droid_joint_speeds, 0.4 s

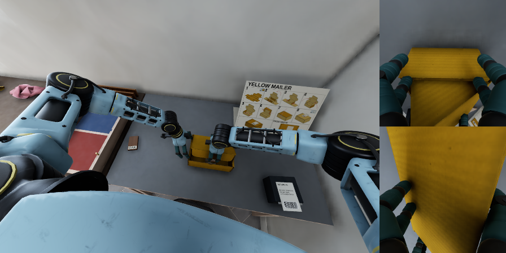R joints 73 18 -111 94 57 -63 -98, 423 -18 910, 20 3 -98, -97 -12 -20, 90, tips 18 -51 132, 19 56 133, -19 55 133, -19 -49 133. L joints 78 41 -122 101 78 -37 -109, 404 124 890, 3 -29 -96, 99 14 -1, 93, tips 19 55 131, 19 -54 131, -19 -55 132, -19 55 131. Torso joints 863. Base. Camera 119 21 1550, 52 15 -84, 28 -96 0

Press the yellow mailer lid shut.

[-0.06, -0.10, 0.07, -0.33, 0.37, -0.02, -0.37, 0.33, 0.000, 0.005, 0.000, 0.000, -0.002, -0.002, 0.000, -0.002, -0.002, 0.000, 0.004, 0.000, 0.00, -0.01, 0.00, -0.03, 0.03, 0.00, -0.03, 0.17, 0.000, 0.000, 0.000, 0.000, 0.000, 0.000, 0.000, 0.003, 0.000, 0.000, 0.001, 0.002, -0.001, 0.000, 0.000, 0.000]
